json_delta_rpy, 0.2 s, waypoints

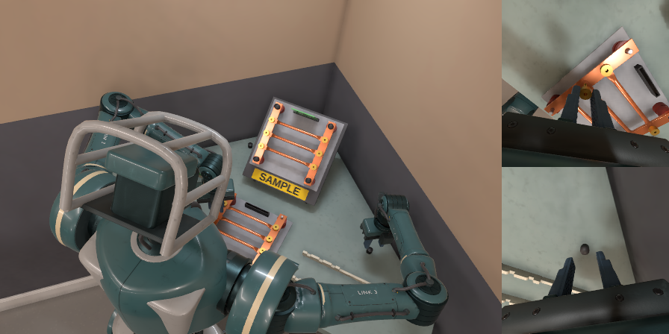R 488 -383 60, 1 0 -100, 59 -81 0, 36. L 350 90 90, 0 0 -100, 59 -81 0, 19. Base. Camera -228 -315 1178, 56 28 -78, 47 -88 2

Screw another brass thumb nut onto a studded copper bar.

{"right": {"position": {"x": 0.0, "y": 0.0, "z": -0.1}}, "left": {"position": {"x": 0.0, "y": -0.1, "z": -13.7}, "grip": 0.00}, "base": {"forward": -0.1, "left": 0.0, "turn_left": 0.0}}
